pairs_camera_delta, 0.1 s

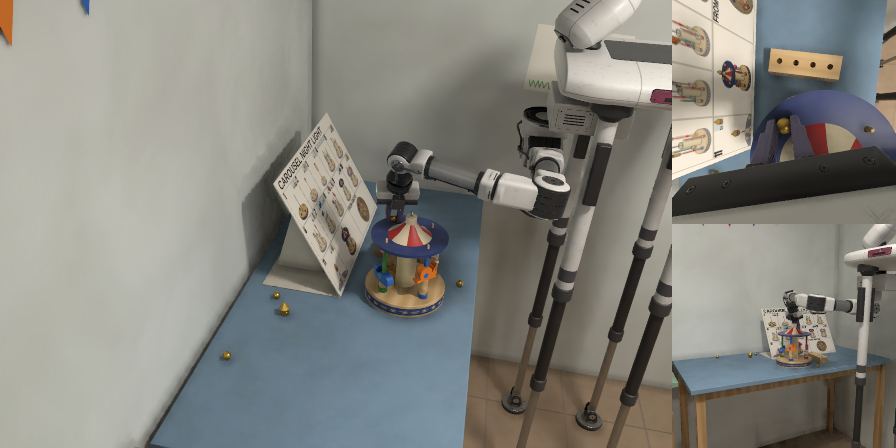R 159 -20 1801, -4 66 75, 100 2 4, 19. Base. Camera 1912, 3 -86 -51

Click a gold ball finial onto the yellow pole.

position x=+0 y=+2 z=+1 rotation rx=-0.4 ry=+0.1 rz=-0.4 grip=-19 | base forward=+0 left=+0 turn_left=+0.0
